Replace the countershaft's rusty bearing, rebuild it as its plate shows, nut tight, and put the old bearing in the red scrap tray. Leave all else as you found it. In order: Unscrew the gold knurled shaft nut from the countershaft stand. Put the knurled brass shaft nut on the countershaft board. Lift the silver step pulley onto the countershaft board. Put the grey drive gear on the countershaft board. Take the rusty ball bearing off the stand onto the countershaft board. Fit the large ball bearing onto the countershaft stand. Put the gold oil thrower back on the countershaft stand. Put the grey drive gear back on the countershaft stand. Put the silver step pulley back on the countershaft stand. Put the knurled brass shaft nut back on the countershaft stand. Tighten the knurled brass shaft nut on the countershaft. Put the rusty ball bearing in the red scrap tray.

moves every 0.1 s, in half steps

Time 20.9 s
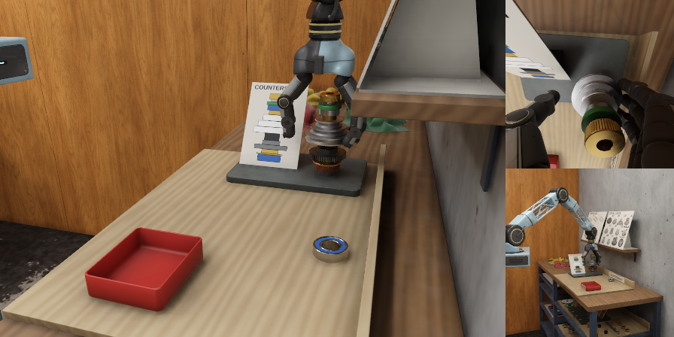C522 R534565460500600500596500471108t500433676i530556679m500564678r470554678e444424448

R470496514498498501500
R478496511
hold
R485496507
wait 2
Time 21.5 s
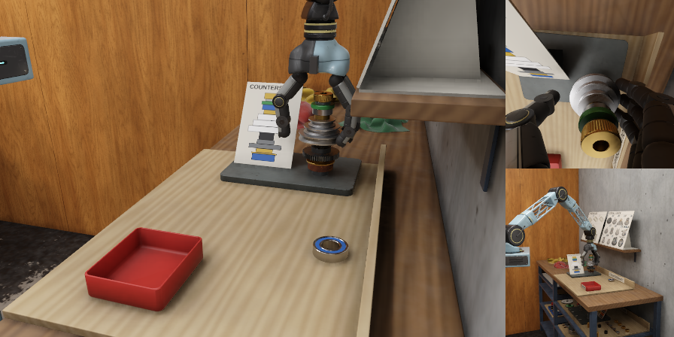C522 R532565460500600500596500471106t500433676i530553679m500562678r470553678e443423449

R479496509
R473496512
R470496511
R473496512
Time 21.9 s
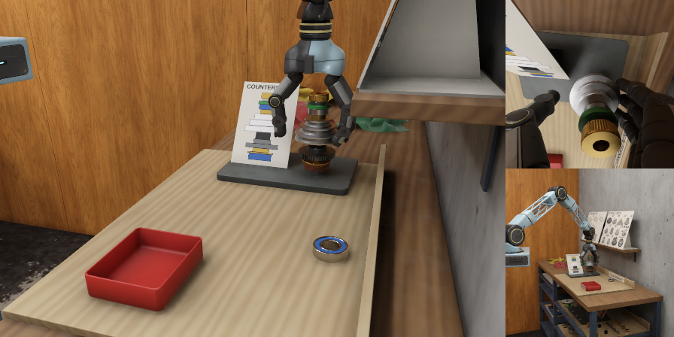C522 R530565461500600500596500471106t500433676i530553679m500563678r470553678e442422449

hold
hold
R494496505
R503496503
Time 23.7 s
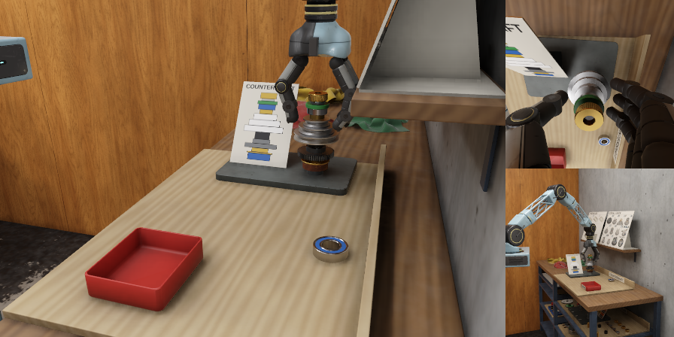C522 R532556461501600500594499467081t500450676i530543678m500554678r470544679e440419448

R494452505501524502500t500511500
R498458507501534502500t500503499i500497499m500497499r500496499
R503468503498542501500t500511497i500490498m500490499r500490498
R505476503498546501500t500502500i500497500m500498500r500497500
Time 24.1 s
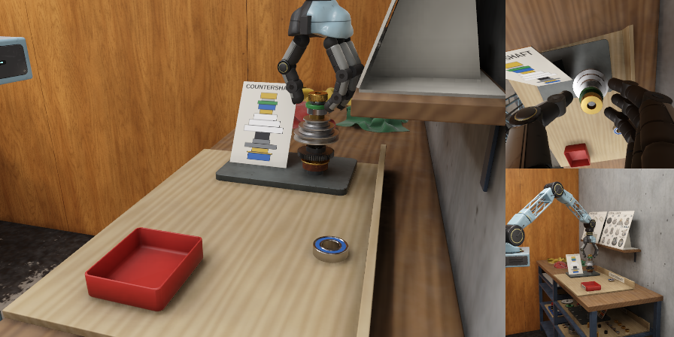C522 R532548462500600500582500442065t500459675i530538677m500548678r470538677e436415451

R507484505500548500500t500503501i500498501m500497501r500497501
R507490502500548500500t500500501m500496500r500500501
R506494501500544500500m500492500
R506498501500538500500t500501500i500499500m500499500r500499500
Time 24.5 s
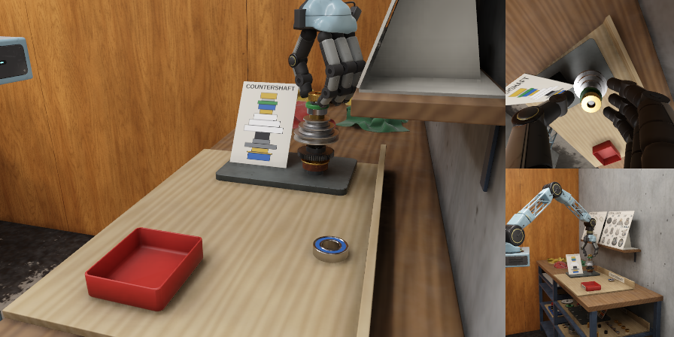C522 R534546463500600500557500418060t500460676i530538678m500544678r470538678e435415456

R506500501500532500500t500512498i500493499m500496500r500493499
R504500499500526500500t500501500i500499500m500499500r500499500
R504500499500518500500t500498500i500501500m500495500r500501500
R503500500500510500500t500497500i500502500m500499500r500502500
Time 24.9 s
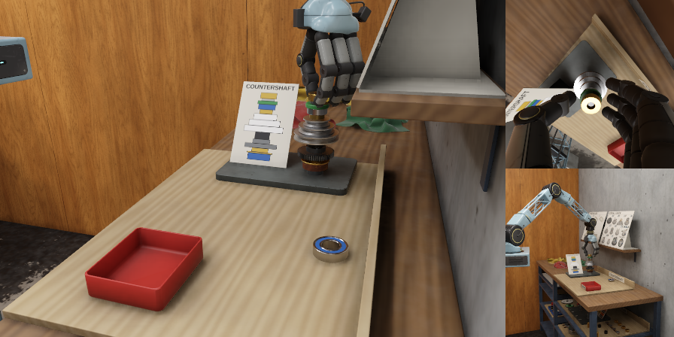C522 R535546462500600500542500409055t500463675i530536678m500542678r470536678e436417458

R500500500t500497500i500502500m500496500r500502500
hold
Rm500497500
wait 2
Rt500516501m500491502r500491502
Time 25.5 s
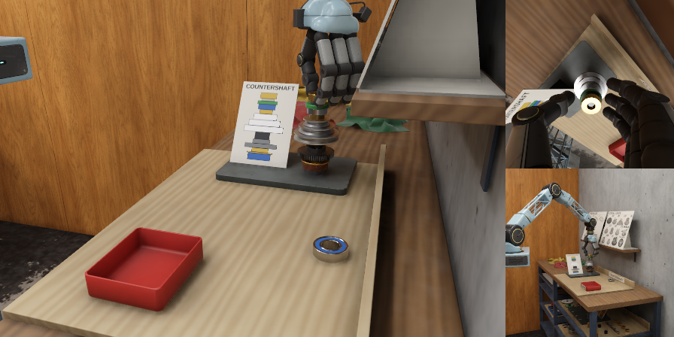C522 R535546463500600500541500409053t500461675i530537678m500538678r470537678e436417458

Rt500525495m500482496r500482496
Rt500533487m500482496r500482496
Rt500531484m500483495r500483495
Rt500530482m500483494r500483494
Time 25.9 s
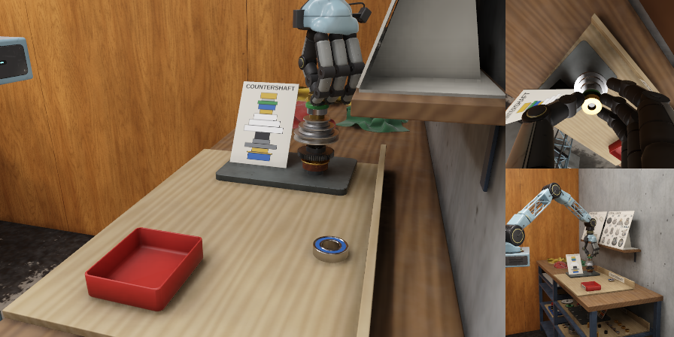C522 R535546463500600500541500409026t500479672i530537678m500528677r470525677e436417458

Rt500530482
Rt500529482
hold
hold
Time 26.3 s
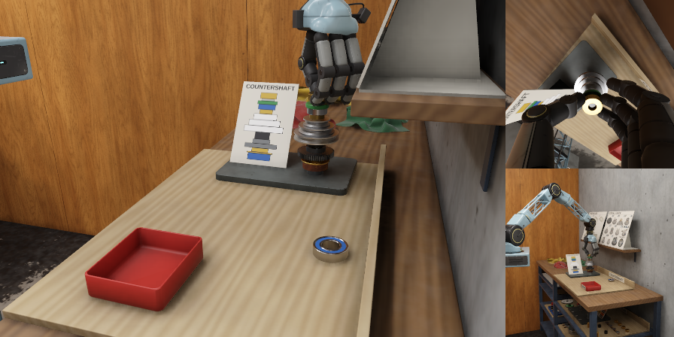C522 R535546463500600499541499409025t500480671i530537678m500529677r470525676e436417459

R499496496503494500500t500528483
R497496497503486500500
R497496497503480500500
R497494497503478500500
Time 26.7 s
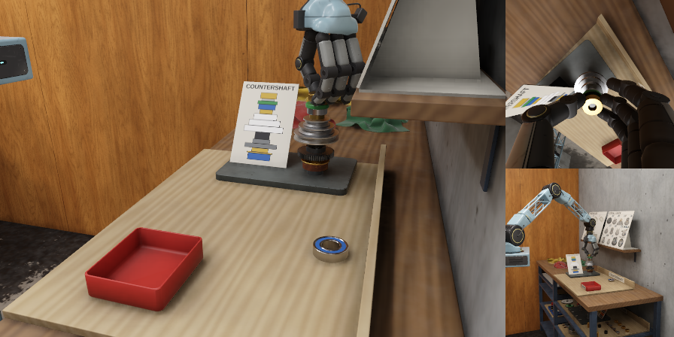C522 R534547463500600499551499414025t500481671i530537678m500529677r470525676e436417458

R496494498503472500500
R496494498503466500500
R495494497503460500500
R495494497503454500500
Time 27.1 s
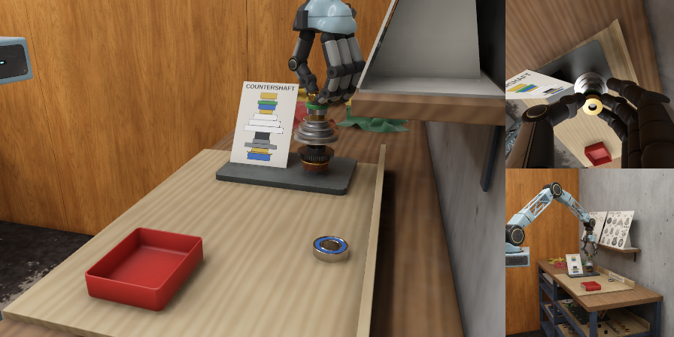C522 R534547464500600499571499429025t500481671i530537678m500529677r470525676e436416455

R495494497503448500500
R495494497503444500500
R493494495503444500500e499492477
R496494495503448500500e499494480
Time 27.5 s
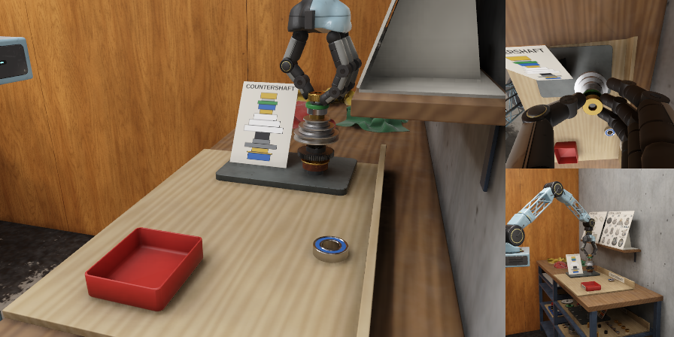C522 R532546464500600500593499463025t500481671i530537678m500529677r470525676e436414451

R498494494501466502500
hold
hold
R502494496t500505496i500499500m500509500r500508500
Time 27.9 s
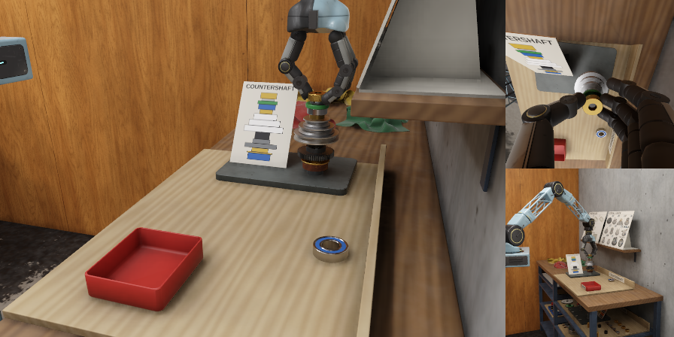C522 R532546464500600499596500472025t500481671i530537678m500529677r470526676e436414450

Rt500482500m500511499r500510499
Rm500511499r500510499
Rt500481501m500508500r500511499
Rt500489502m500500501r500505501
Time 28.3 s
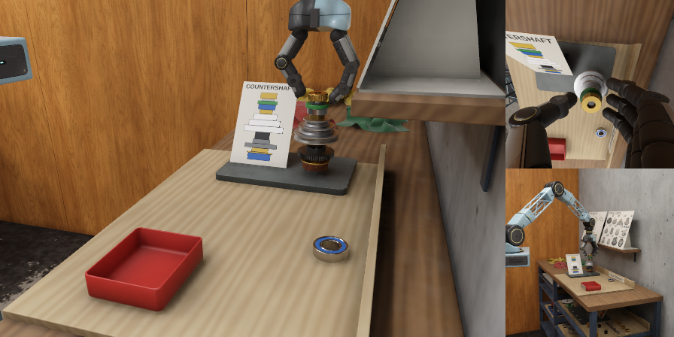C522 R532546463500600500596500472054t500464671i530537678m500541677r470538675e436414450

Rt500496504m500497501r500501502
Rm500496501r500498502
Rt500501503
Rr500498501
hold
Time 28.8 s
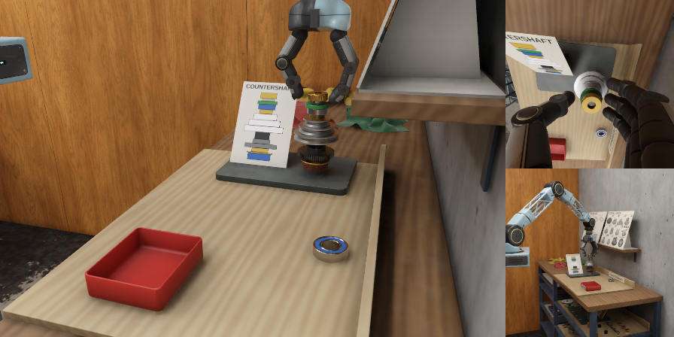C522 R532546464500600500596500472052t500461675i530537678m500537678r470537678e436414450

hold
hold
R491500536i500498500m500499500r500499500
R488498567t500501500i500499500
R511498564t500509498i500495499m500495499r500495499
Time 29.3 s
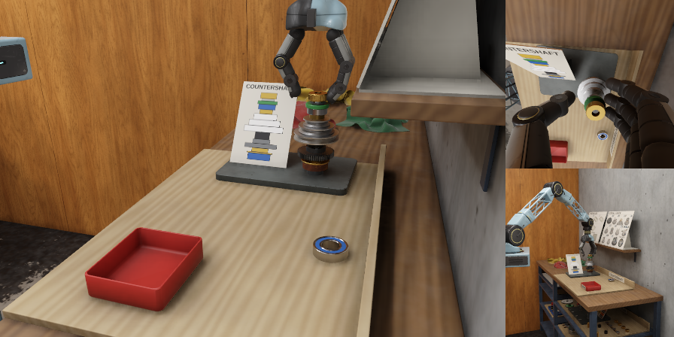C522 R531546468500600500596500472052t500462675i530536678m500537678r470540679e435414453

R536500538t500518495i500491498m500491498r500484497
R546500493t500526492i500486497m500487497r500483496
R534500457t500495502i500502501m500502501r500502501
R504496429r500507502
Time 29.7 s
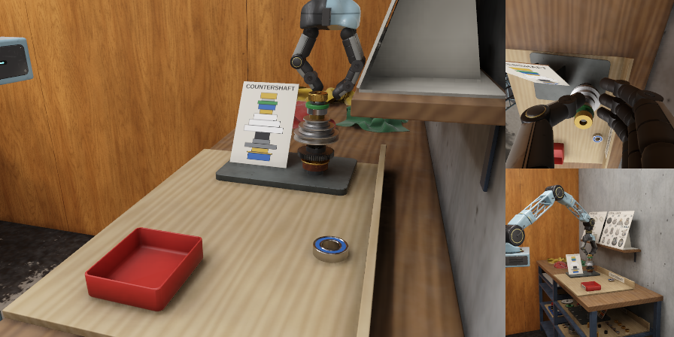C522 R539546471499600500596501472024t500480671i530526676m500527676r470526676e440420453

R480498413t500484505m500507502
R473498403
R475500394499500498500
R469502417
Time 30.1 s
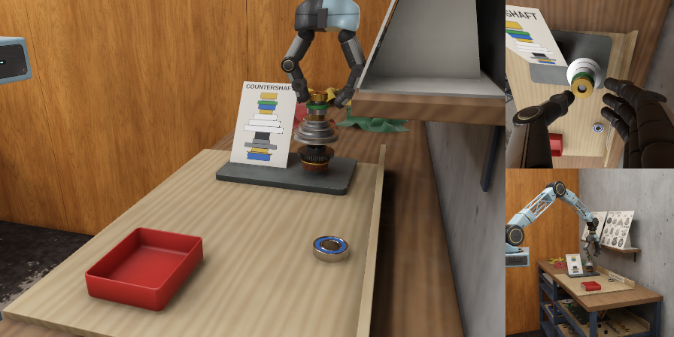C522 R534545452500600500596500472049t500461676i530533678m500534678r470534678e437414443

R451500462
R450496512
R466498543
R496500571
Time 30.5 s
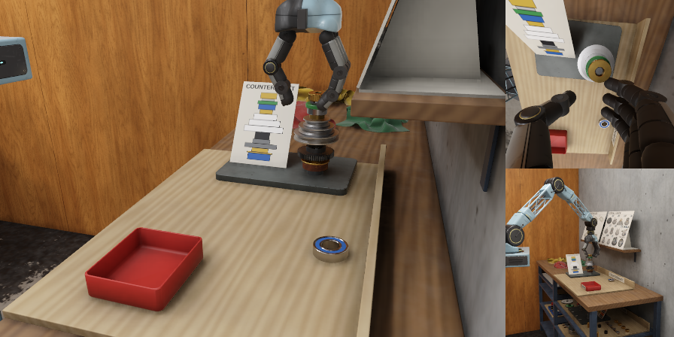C522 R525545449500600501596500472047t500463676i530534678m500534678r470534678e432408443

R518502591
R520504607i500490499
R521502604i500491499
R532500577i500498500m500489499
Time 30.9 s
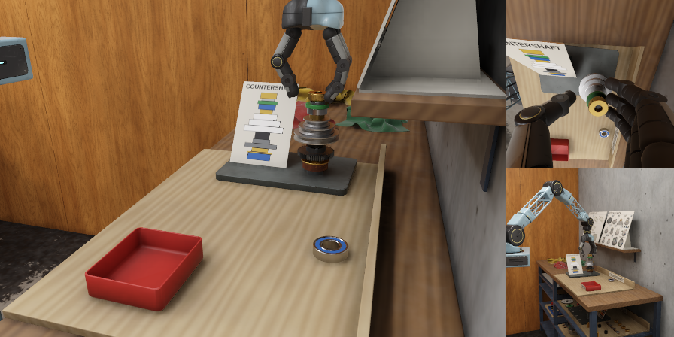C522 R530545469500600500596500471051t500463676i530534678m500537678r470544679e434413452

R545502549m500496500r500488499
R546502499m500499500
R535500454i500501500r500498500
R506496425
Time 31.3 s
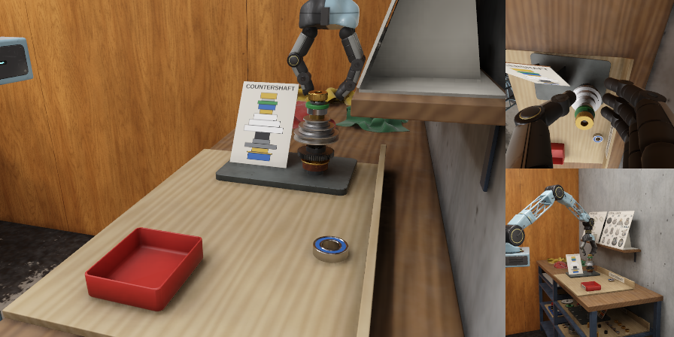C522 R539545471500600500596500472047t500463676i530533678m500534678r470533678e439420453

R482498411
R473498406
R475498399
R470500422t500506499
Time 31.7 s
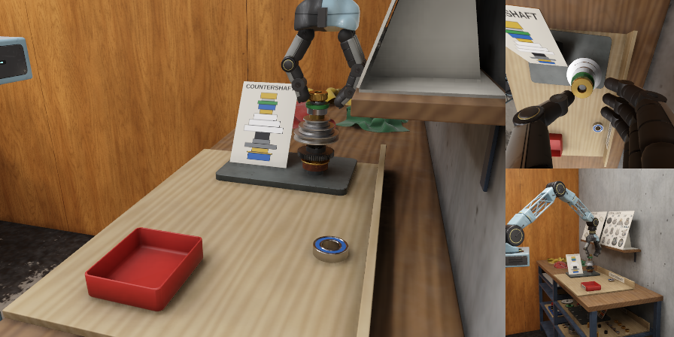C522 R534545452500600500596500472049t500461676i530534678m500534678r470533678e437413443

R453500461
R452498511t500501500
R464498542
R494500569
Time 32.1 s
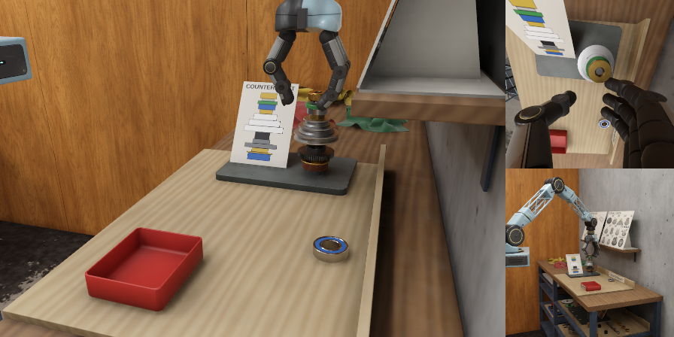C522 R525545449500600501596500472047t500464676i530534678m500534678r470533678e432408442

R518500591
R523504608i500489499
R523502605i500491499
R530502578i500498500m500490499
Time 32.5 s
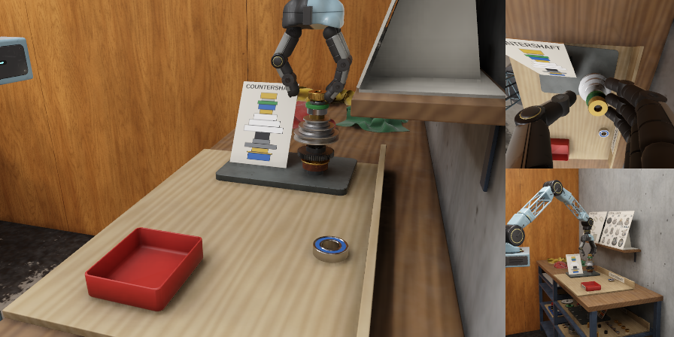C522 R530545469500600499596499471050t500464676i530533678m500537678r470543679e434413452

R540502550r500490499
R544502497i500501500m500499500r500493499
R536500455r500498500
R509498426
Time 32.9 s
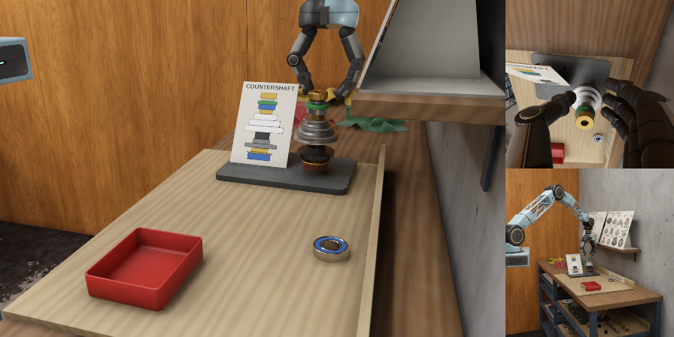C522 R539545471500600500596500472046t500464676i530534678m500533678r470533678e439419453

R482498411r500501500
R473498403
R476498398
R470500422t500506499
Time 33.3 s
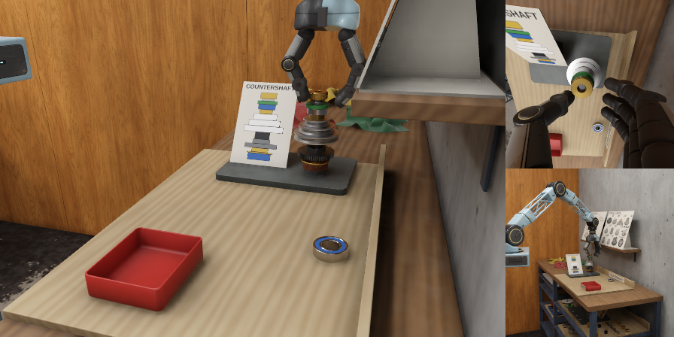C522 R534545455500600500596500472050t500460677i530534678m500533678r470534678e437413442

R453500461t500503499
R451496509t500501500
R464498542
R494500569
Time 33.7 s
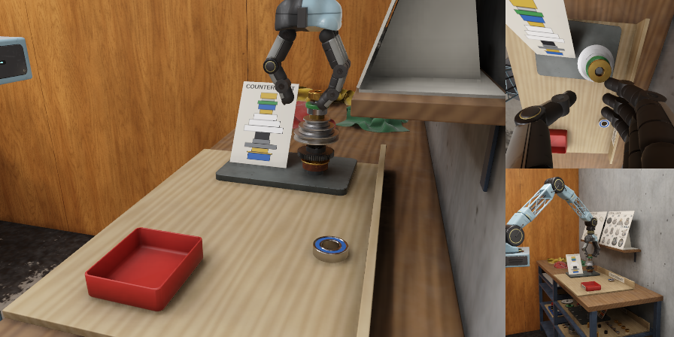C522 R525545450501600500596499472046t500464676i530537679m500534678r470534678e431407442

R518502591
R523504608i500490499
R522502606i500491499
R530502578i500498500m500490499
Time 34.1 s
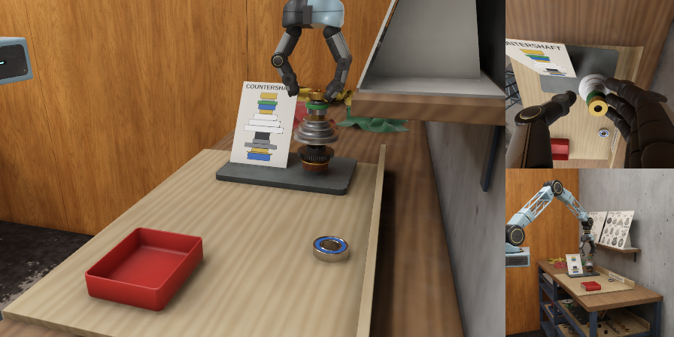C522 R530545466500600500596500471052t500464676i530535678m500539679r470541679e434413451

R540502552r500489499
R532502517i500501500m500499500
Rr500498500
hold
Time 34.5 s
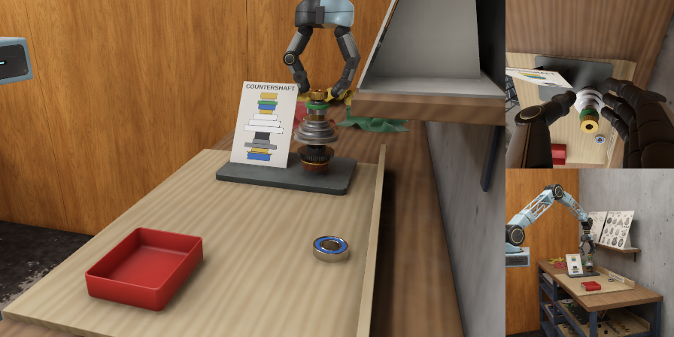C522 R536545476500600500596500472046t500464676i530534678m500533678r470533678e438418454

Rm500501500
R503500497
R515500477
R522498454
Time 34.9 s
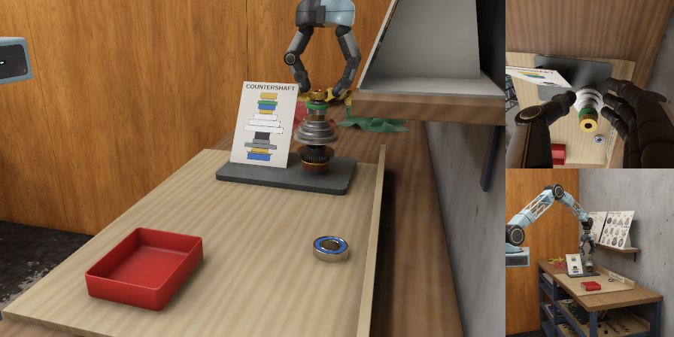C522 R537545474500600500596500472047t500464676i530534678m500534678r470533678e439419453

R506500428
R482500411e488474463
R473498403
R475498399t500504499
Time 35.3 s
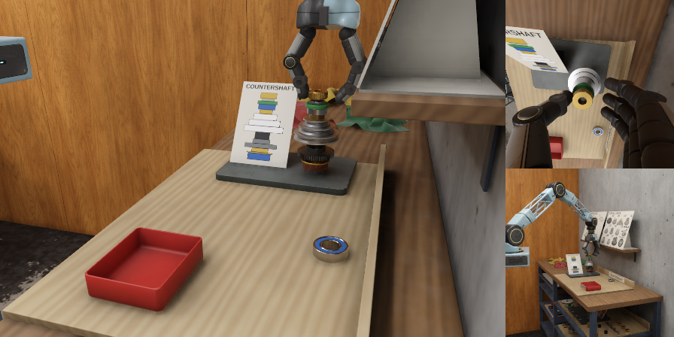C522 R535545458500600500596500472052t500458677i530534678m500534678r470533678e437415446

R468500423t500507499
R452500464t500503500
R452496511t500501500
R464498542
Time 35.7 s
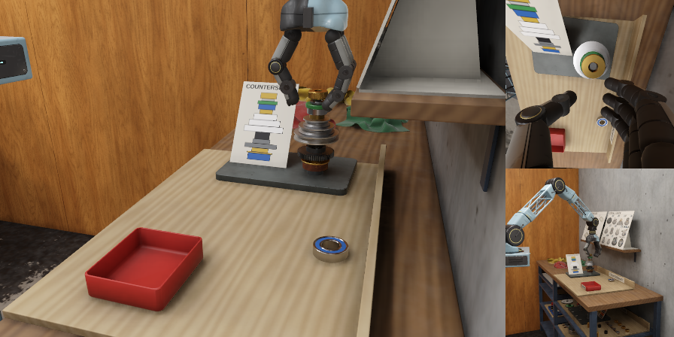C522 R528545447500600501596500472047t500464676i530534678m500534678r470533678e432408441

R494500569
R518502591
R523504608i500490499
R522502606i500491498m500495499
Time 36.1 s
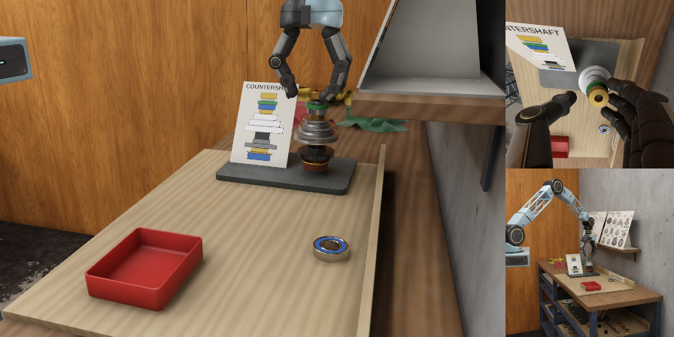C522 R528544461501600500596499471055t500464676i530537679m500542679r470533678e433411449

R530502578i500498499m500490498
R542502548m500496499r500489498
R547502495m500499500r500493499
R536500455r500498500
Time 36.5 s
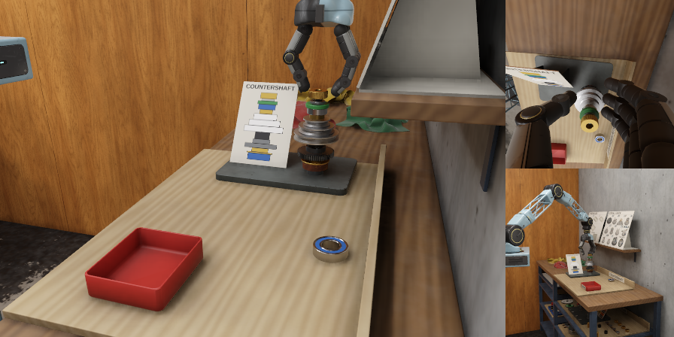C522 R537545474500600499596500472046t500464676i530533678m500533678r470534678e438418454

R507498427
R480498413r500501500
R471498405
R475498397t500503499
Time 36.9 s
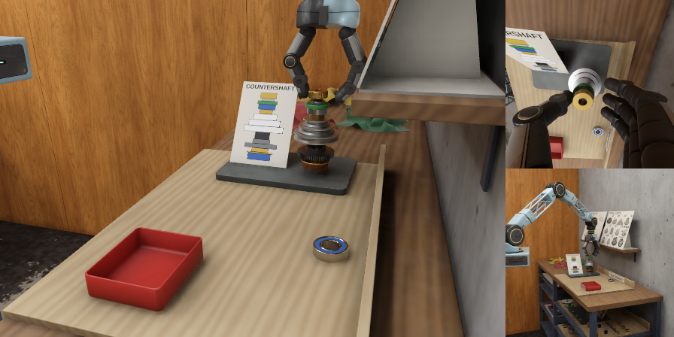C522 R536545461500600500596500472051t500459677i530534678m500534678r470534678e437415446

R470500419t500506499
R453500461t500502499
R452496511t500501500
R464498542
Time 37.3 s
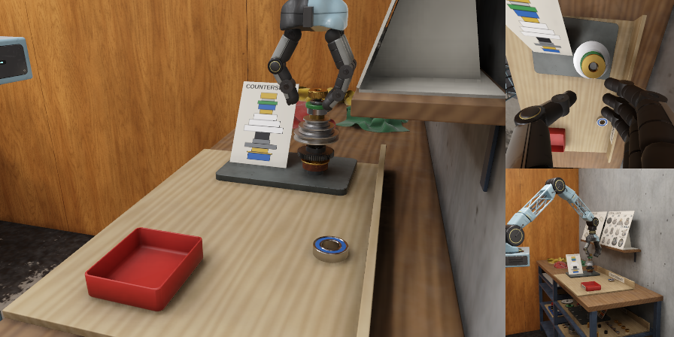C522 R526544448500600501596500472046t500464676i530534678m500534678r470534678e432408440

R494500569
R518502591i500497500
R522504609i500490499
R522502603i500492500
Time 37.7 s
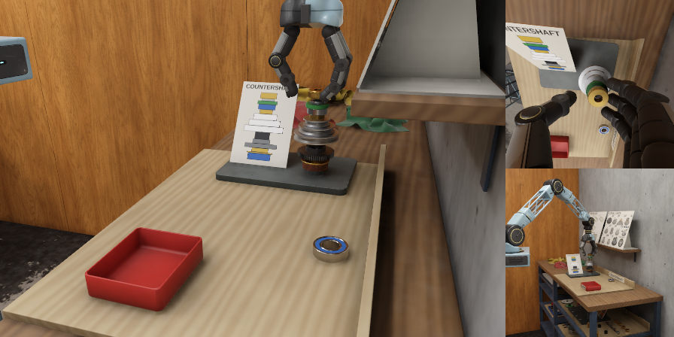C522 R529544464501600500596499471055t500464676i530536678m500542679r470535678e433411449

R531502576i500498500m500490499
R542504546m500497500r500489499
R546504496i500501500r500493499
R536500455m500501500r500498500
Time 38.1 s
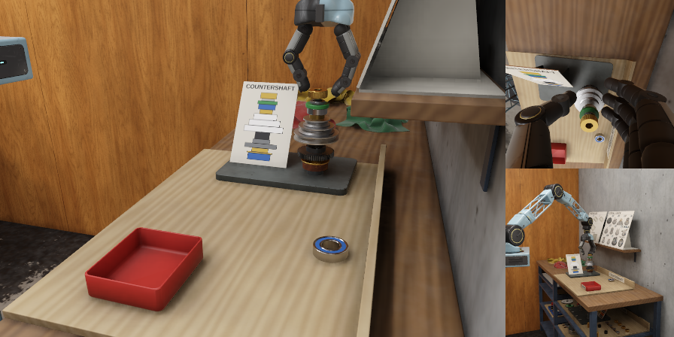C522 R537545474500600499596500472046t500464676i530533678m500533678r470534678e438418454

R507496427
R482498411r500501500
R471498405
R475498399
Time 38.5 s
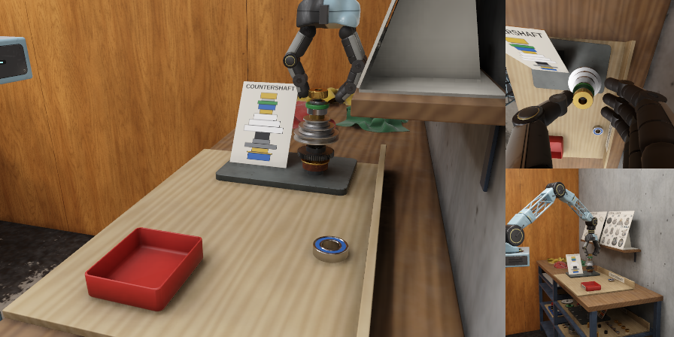C522 R535544457500600500596500472052t500459677i530534678m500534678r470534678e437414445

R469500424t500506499
R452502464t500502500
R452498511
R468498539
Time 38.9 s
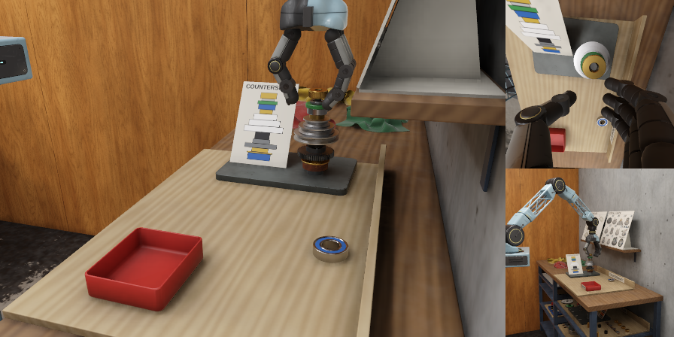C522 R526544448500600501596500472047t500464676i530534678m500534678r470534678e432408440

R511498564497500497500
R541500575498500494500
R533502556i500493499
R514500520i500497500
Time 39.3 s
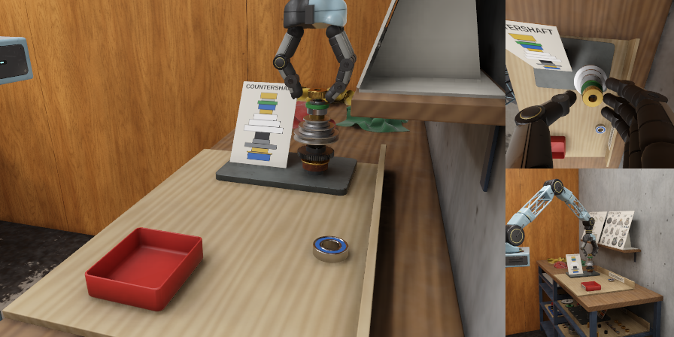C522 R531544460503600499596497472047t500464676i530535678m500534678r470534678e434411447

Ri500499500
hold
hold
hold
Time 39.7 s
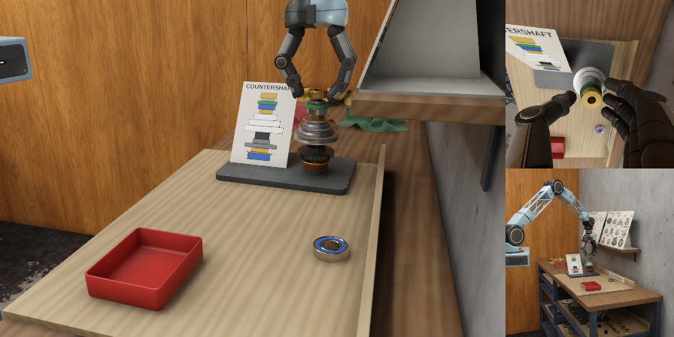C522 R531544461503600499596497472047t500464676i530534678m500534678r470534678e434411448

Rt500502500i500498500m500498500r500498500
R499498498500498500500t500506500i500494500m500495500r500495500
Rt500509500i500491500m500492500r500492500
Rt500506500i500495500m500494500r500494500
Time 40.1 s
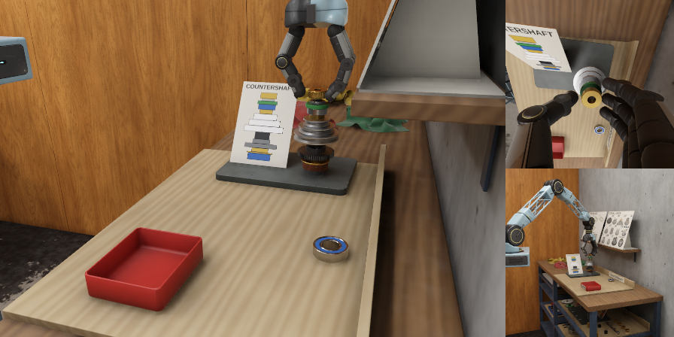C522 R531544461503600499596497473040t500468676i530528678m500531678r470530678e434411447

R500500500t500506500i500494500m500501500r500495500
Rt500504500r500495500
Rt500503499i500499499m500497499r500499500
Rt500505498i500498499m500493498r500499499
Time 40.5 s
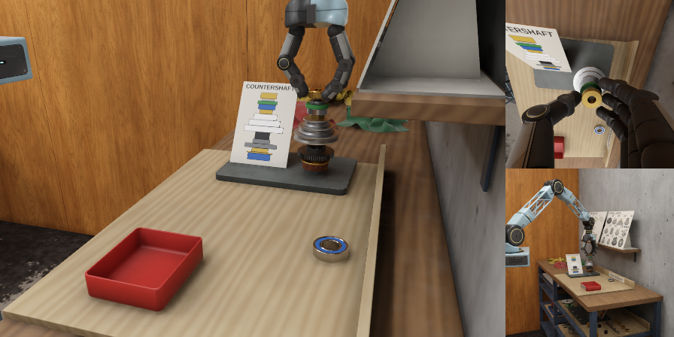C522 R531544461503600499596497473036t500473676i530523678m500532679r470524678e434411447

Rt500508497i500497499m500491498r500498499
hold
Rt500508497i500497499m500491498r500497499
Rm500490498
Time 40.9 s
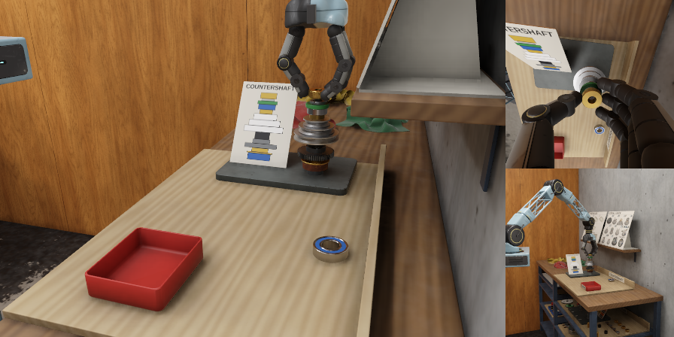C522 R531544461503600499596497473033t500475675i530521677m500531678r470522677e434411447

R500496500
R500492500500502500500t500507498
hold
R499496498
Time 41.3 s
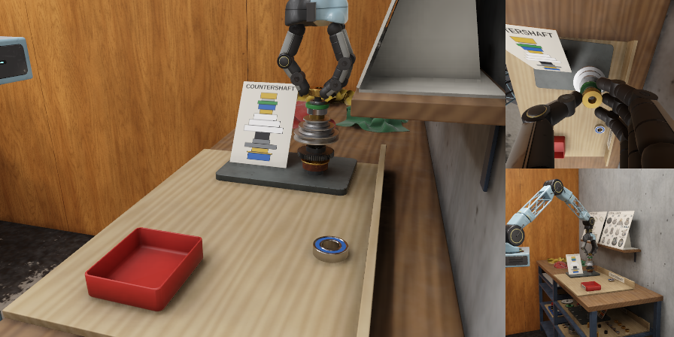C522 R531543461503600499596497472033t500475675i530520677m500531678r470521676e433411447

hold
hold
hold
R498484501
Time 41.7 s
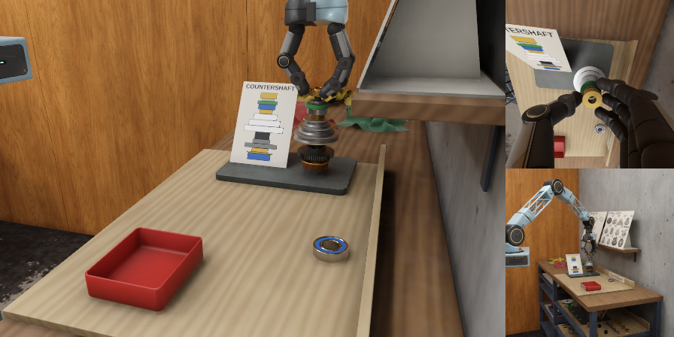C522 R531543461503600499596497472033t500475675i530520677m500532678r470521676e433410447

R491472502
R467476507500498500500e471472508
R440488512500494500500
R420508519500490500500
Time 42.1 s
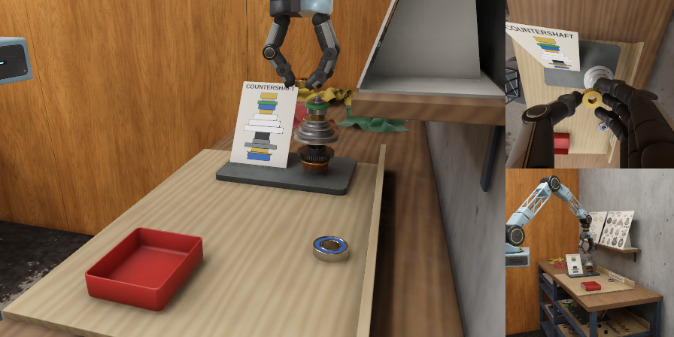C522 R522539463503600499597496475033t500475675i530520677m500532679r470521676e428405448

R410526522500486500500
R407540525498484501500
R408546526500482503500
R411550526501482502500
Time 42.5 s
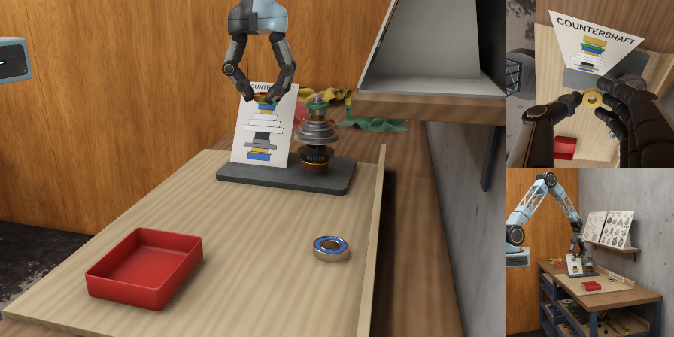C522 R502548469503600500599497487033t500475675i530520677m500532679r470521676e420398450

R415552525501482502500
R415554528500484503500
R417558529498484501500
R419560527500482500500
